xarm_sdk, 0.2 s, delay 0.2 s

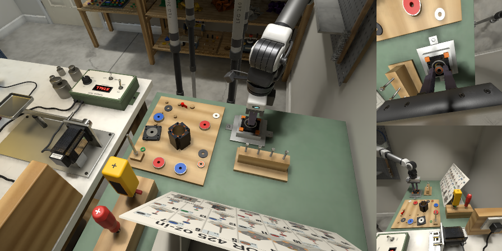R 619 280 69, -1 0 -100, -100 -1 1, 21. Base. Camera 1103 255 612, -58 -23 -78, -29 96 -7
arm.set_servo_cartesian([619.1, 280.0, 69.3, 179.5, 0.2, -89.6])
arm.set_gripper_position(162)
base.move(0.0, 0.0, 0.0)

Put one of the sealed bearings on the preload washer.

arm.set_servo_cartesian([619.2, 278.4, 61.3, 179.7, 0.4, -89.6])
arm.set_gripper_position(136)
base.move(0.0, 0.1, 0.0)
